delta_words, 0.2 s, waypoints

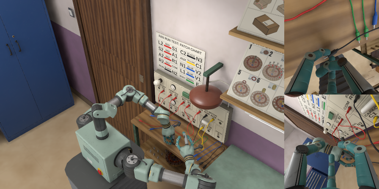R 169 1337 1207, -9 -14 99, -1 99 14, 40, tips 0 -28 147, 24 14 146, -24 14 147. L 103 1513 1316, 22 97 -13, 78 -26 -58, 19, tips 0 -28 101, 12 -5 146, -11 -5 145. Base. Camera 1551, -4 63 78, 100 7 0

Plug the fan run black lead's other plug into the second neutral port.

R left 5 away 9 close 1t500501500i500500500m500500500 L right 1 up 59 away 15 tipaway 6 cw 14 tipright 3 close 15t500500501i493501497m508501497 B500500500
